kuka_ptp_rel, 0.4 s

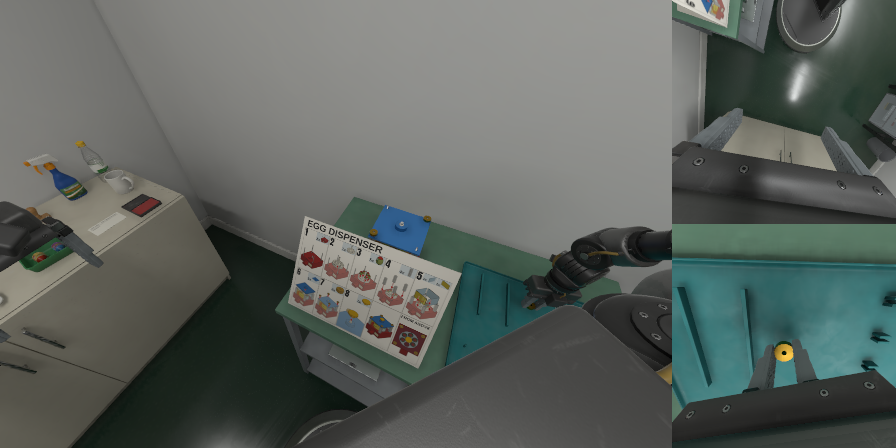R joints 72 89 -130 82 -32 7 -59, 209 -710 38, 0 0 -100, -57 -82 0, 24. L joints 139 39 -123 124 -70 31 -145, 430 279 439, 0 0 -100, -71 71 0, 110. Torso joints 899. Base. Camera 124 -31 754, 63 -26 -73, -38 -93 0

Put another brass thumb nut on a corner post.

R: PTP_REL {A1 4.97, A2 -0.25, A3 7.44, A4 5.34, A5 -12.07, A6 -4.75, A7 -11.28}
R: GRIP(17.0)
L: PTP_REL {A1 -0.02, A2 -0.12, A3 0.05, A4 -0.03, A5 0.02, A6 0.03, A7 0.10}
